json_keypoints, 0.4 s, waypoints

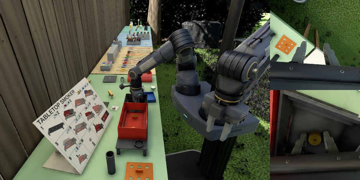R 409 -145 71, 0 0 -100, 10 -99 0, 38. L 274 391 295, 0 0 -100, -34 94 0, 38. Base. Camera 618 729 675, -20 -85 -48, -97 23 -1
{"right": {"points": [408.5, -144.8, 191.3, 405.9, -115.7, 71.4, 411.7, -173.3, 71.3]}, "left": {"points": [273.3, 391.1, 415.2, 263.8, 418.6, 295.2, 283.5, 363.6, 295.3]}, "base": [0.0, 0.0, 0.000]}

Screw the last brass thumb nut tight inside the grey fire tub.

{"right": {"points": [408.1, -144.0, 190.7, 390.4, -120.9, 70.7, 425.7, -166.8, 70.7]}, "left": {"points": [273.1, 390.9, 415.3, 263.6, 418.7, 295.3, 283.4, 363.7, 295.3]}, "base": [0.0, 0.1, 0.000]}
